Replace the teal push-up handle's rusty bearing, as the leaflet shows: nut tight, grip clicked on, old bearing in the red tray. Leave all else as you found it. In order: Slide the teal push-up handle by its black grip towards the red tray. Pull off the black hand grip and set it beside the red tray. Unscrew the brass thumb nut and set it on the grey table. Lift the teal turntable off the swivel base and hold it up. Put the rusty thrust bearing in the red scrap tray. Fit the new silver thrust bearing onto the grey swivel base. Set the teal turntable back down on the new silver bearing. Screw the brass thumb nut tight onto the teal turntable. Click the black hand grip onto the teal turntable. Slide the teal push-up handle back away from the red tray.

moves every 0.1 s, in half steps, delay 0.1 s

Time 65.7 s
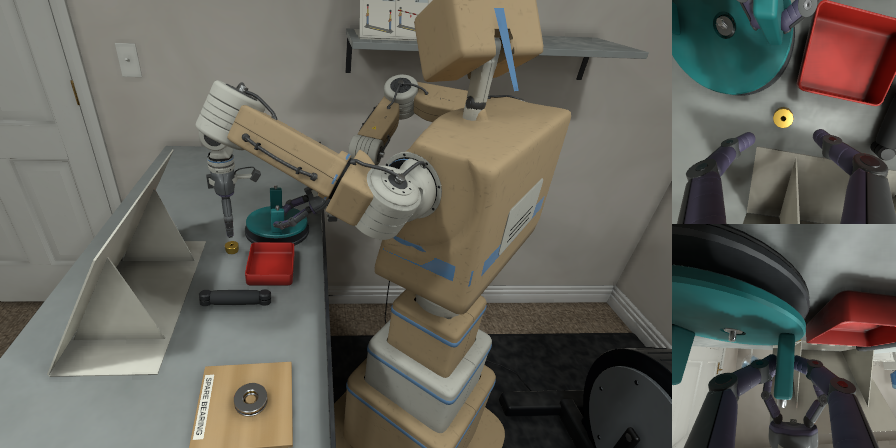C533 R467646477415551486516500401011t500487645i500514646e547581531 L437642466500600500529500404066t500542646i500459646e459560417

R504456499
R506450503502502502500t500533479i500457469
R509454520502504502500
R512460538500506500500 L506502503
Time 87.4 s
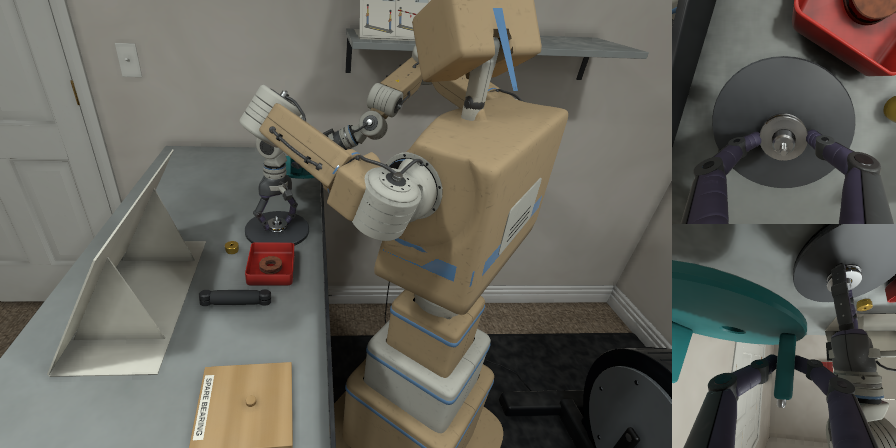C533 R476622517414550507492500400011t500487645i500514646e566562553 L464658491500600500417500444048t500533645i500468646e472567440

Lt500492499i500512498
Lt500499500i500501500
Lt500502500i500498500
Lt500504500i500496500
Lt500506500i500494500
L500498498t500506500
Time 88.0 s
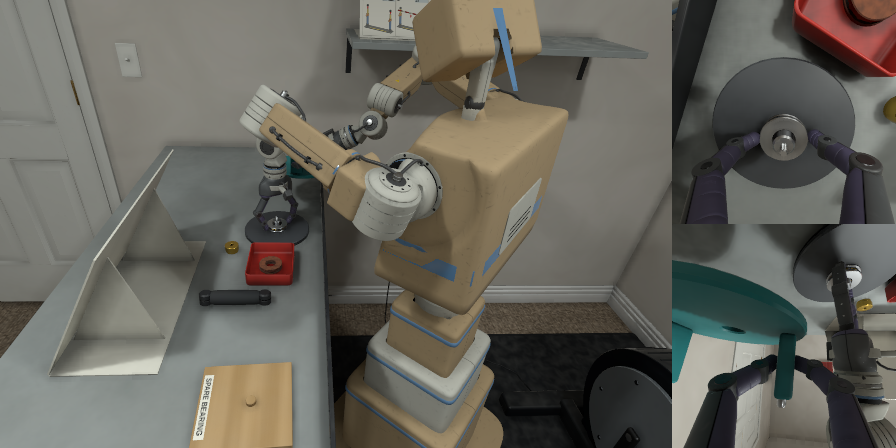C533 R476622516414550507492500400011t500487645i500514646e566562553 L464657491500600500417500444057t500537646i500463646e471567440

L500490498t500503500
L500478498
L499460494500494500500
R503500496 L492448487500486500500t500495500i500505500
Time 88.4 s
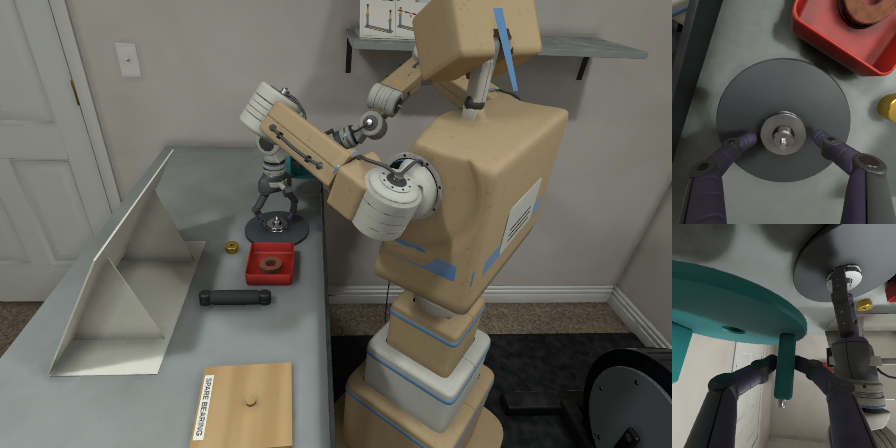C533 R476622517414550507492500400011t500487645i500514646e566562553 L464653491500600500418500443063t500540646i500460646e472564439

R500502488502498500500 L480446474500468500500
R496508475502496500500 L466454462500450500500t500495500i500505500
R491514454502492498500 L450474447500430500500t500499500i500501500
R486520435504488499500 L439494437500414500500t500496500i500506500e469494454
